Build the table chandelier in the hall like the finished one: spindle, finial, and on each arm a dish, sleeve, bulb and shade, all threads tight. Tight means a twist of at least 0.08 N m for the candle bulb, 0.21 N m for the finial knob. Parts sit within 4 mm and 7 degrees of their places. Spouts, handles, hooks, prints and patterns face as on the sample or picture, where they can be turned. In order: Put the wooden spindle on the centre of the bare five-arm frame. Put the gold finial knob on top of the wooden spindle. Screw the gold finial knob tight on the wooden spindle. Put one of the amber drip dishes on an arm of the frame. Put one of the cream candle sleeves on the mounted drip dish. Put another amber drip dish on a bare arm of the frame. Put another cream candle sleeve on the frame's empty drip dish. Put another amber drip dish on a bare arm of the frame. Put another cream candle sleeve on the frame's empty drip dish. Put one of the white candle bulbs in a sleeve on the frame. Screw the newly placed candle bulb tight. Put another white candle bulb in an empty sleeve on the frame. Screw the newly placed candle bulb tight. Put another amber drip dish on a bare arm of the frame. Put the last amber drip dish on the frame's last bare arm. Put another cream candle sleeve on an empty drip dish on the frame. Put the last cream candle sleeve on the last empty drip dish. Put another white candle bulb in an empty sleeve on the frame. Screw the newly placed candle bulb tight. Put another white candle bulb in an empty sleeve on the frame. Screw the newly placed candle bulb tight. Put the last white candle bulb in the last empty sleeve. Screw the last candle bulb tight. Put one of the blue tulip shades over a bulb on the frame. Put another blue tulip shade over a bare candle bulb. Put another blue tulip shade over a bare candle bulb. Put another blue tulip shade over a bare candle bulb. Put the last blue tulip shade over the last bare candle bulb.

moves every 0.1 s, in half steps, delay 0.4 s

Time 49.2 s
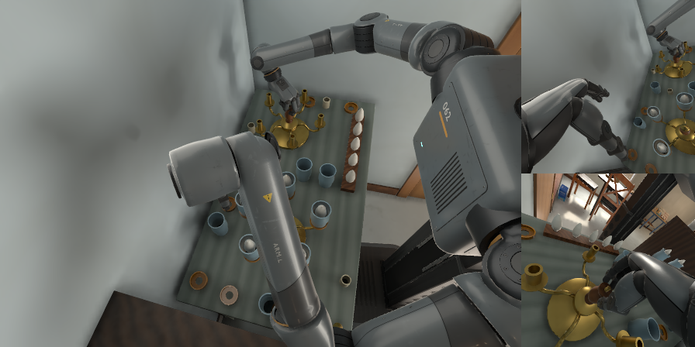C559 R508705449500600501567501426037t516520624i526574625m506572624r487542559e567629443 L463622321500600500556500417096t517513622i529394623m506393625r487460567e515630244

R515482379498512501500
R516484375498512501500e518492505
R517486372498512501500e511496503
R518488374498512501500
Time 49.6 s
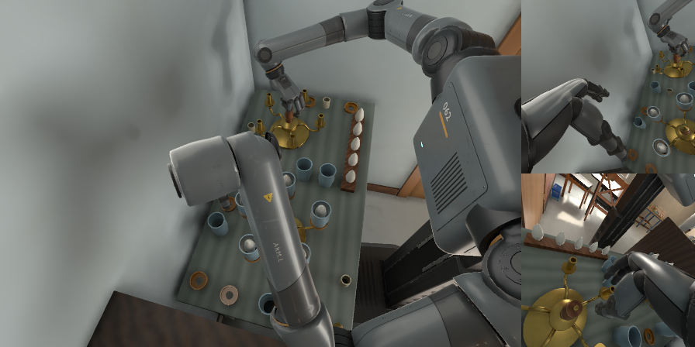C559 R511697432500600501564501423049t517514623i527580625m506579624r487540565e575624447 L463622321500600500556500417096t517513622i529394623m506393625r487460567e515630244

R518486374498512499500
R516486375498512499500
R516486375498512501500
R515484373498512501500
